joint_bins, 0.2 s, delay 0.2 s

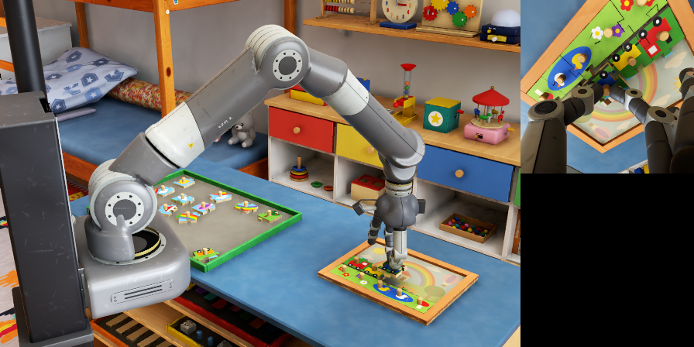R joints 8 46 9 88 -23 55 -79, 676 -8 67, 0 -1 -100, 37 93 -1, 6, tips 0 -17 175, 30 101 174, 0 12 178, -30 102 174. Torso joints 740. Base. Camera -130 -1078 845, 37 84 -39, 91 -40 -2

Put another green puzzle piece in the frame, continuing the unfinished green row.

128 128 128 128 128 128 128 0 128 128 128 128 128 128 128 128 128 128 128 128 128 128 128 128
